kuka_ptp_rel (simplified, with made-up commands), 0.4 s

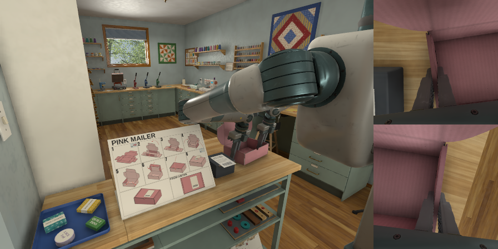R joints 89 39 -124 102 -112 50 59, 616 -231 38, 20 6 -98, 26 -97 0, 9. L joints 69 13 -97 96 -123 83 102, 578 -8 36, 20 6 -98, 26 -97 0, 8. Torso joints 814. Base. Camera -245 599 544, 89 -34 -30, -37 -93 -1

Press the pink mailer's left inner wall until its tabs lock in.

R: PTP_REL {A1 -0.01, A2 -0.17, A3 -0.11, A4 -0.42, A5 0.38, A6 -0.21, A7 -0.35}
R: GRIP(0.4)
L: PTP_REL {A1 -1.02, A2 -0.28, A3 -0.50, A4 -1.46, A5 -0.83, A6 -1.11, A7 -0.54}
L: GRIP(6.0)
